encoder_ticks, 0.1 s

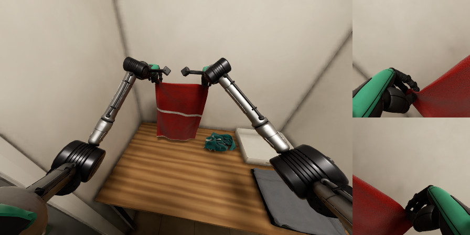R joints 64 11 -42 82 5 -72 42, 701 -40 511, 50 1 -87, 87 -1 50, 0, tips 16 47 121, 22 59 126, 3 56 125, -13 51 121, -28 53 109. L joints 53 20 -21 90 13 -69 21, 703 203 511, 49 2 -87, -87 0 -50, 0, tips 17 -48 121, 29 -58 126, 3 -57 125, -13 -52 121, -27 -54 109. Torso joints 457. Base. Head 9 36. Camera 117 14 732, 79 12 -60, 15 -99 0
2773,2168,1566,2985,2107,1227,2527,0,16,47,121,22,59,126,3,56,125,-13,51,121,-28,53,109,2647,2279,1811,3071,2192,1263,2285,0,17,-48,121,29,-58,126,3,-57,125,-13,-52,121,-27,-54,109,457,0,0,2048,2146,2452

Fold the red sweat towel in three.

2780,2165,1571,2940,2110,1265,2517,0,21,77,102,19,35,115,5,45,120,-13,51,121,-28,53,109,2663,2260,1801,3021,2180,1295,2285,0,21,-78,102,20,-37,116,4,-47,120,-13,-52,121,-27,-54,109,457,0,0,2048,2144,2453
